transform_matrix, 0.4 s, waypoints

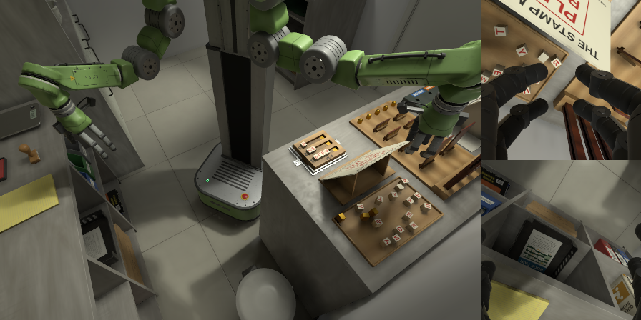R 503 -251 119, 0 0 -100, 0 100 0, 126, tips 18 -74 147, 18 74 147, -18 74 147, -18 -74 147. L 151 675 201, -12 8 -99, -99 -2 11, 24, tips 18 20 147, 18 -20 147, -18 -20 146, -18 20 147. Base. Camera 750 458 736, -52 -30 -80, -45 89 -4
right matrix: -1.000 0.000 -0.002 0.503 0.000 1.000 0.000 -0.251 0.002 0.000 -1.000 0.119; gripper: 0.126; thumb: 0.018 -0.074 0.147; index: 0.018 0.074 0.147; middle: -0.018 0.074 0.147; ring: -0.018 -0.074 0.147
left matrix: 0.014 -0.993 -0.115 0.151 -0.997 -0.023 0.076 0.675 -0.078 0.114 -0.990 0.201; gripper: 0.024; thumb: 0.018 0.020 0.147; index: 0.018 -0.020 0.147; middle: -0.018 -0.020 0.146; ring: -0.018 0.020 0.147
base: 0.000 0.000 0.000

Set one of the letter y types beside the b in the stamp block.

right matrix: -1.000 0.000 -0.001 0.503 0.000 1.000 0.000 -0.250 0.001 0.000 -1.000 0.120
left matrix: 0.313 -0.927 -0.207 0.195 -0.923 -0.349 0.165 0.714 -0.225 0.140 -0.964 0.120; gripper: 0.023; middle: -0.018 -0.019 0.146; ring: -0.018 0.019 0.147
